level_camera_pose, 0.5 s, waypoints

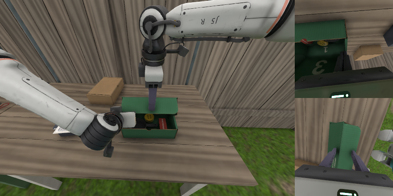R 17 264 313, -1 100 10, -1 10 -100, 64. L -107 359 332, 0 62 79, -100 4 -3, 2. Base. Camera 473, 0 62 78, 100 0 0
R504566328499600510499510400064 L473590333500562579400504497002 B500500500

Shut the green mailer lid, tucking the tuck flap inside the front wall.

R505569329500599510499510401064 L473589333500562579400504497000
